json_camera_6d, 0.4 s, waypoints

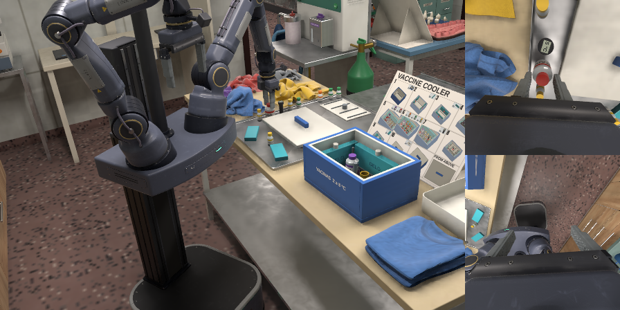R -114 -202 1184, 10 87 48, -59 44 -68, 110. L 163 -226 2074, 10 87 48, 45 39 -81, 42. Base. Camera 883, -10 -87 -48
{"right": {"position": [-0.114, -0.202, 1.184], "rotation": [0.804, 0.214, -0.555, -0.587, 0.439, -0.680], "gripper": 0.110}, "left": {"position": [0.163, -0.226, 2.074], "rotation": [0.890, -0.293, 0.351, 0.446, 0.388, -0.807], "gripper": 0.042}, "base": [0.000, 0.000, 0.000]}

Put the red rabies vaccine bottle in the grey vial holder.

{"right": {"position": [-0.114, -0.202, 1.184], "rotation": [0.804, 0.214, -0.555, -0.587, 0.439, -0.680], "gripper": 0.110}, "left": {"position": [0.163, -0.226, 2.074], "rotation": [0.890, -0.291, 0.351, 0.445, 0.389, -0.807], "gripper": 0.000}, "base": [0.000, 0.000, 0.000]}
